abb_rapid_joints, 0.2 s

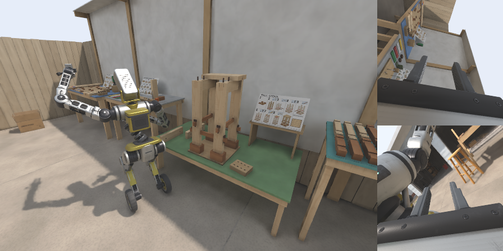R joints 18 31 -42 127 -60 59 -34, 210 43 353, -44 89 10, 75 43 -51, 40. L joints 138 57 -94 78 -99 41 -66, 576 341 808, 99 -15 6, -5 2 100, 52. Torso joints 169. Base. Camera -1311 383 870, 75 -54 -38, -59 -80 -1
T_ROB_R: MoveAbsJ [18.4,30.7,-42.1,126.7,-59.7,59.4,-34.1], vmax, fine, tool0;
T_ROB_R: g_MoveTo 40.0;
T_ROB_L: MoveAbsJ [138.1,56.6,-94.1,78.3,-99.5,41.0,-65.8], vmax, fine, tool0;
T_ROB_L: g_MoveTo 51.9;
Set_torso [169.3];
Set_base [0.0,0.0,0.0];

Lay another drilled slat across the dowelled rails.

Set_base [2.9,0.0,-0.2];
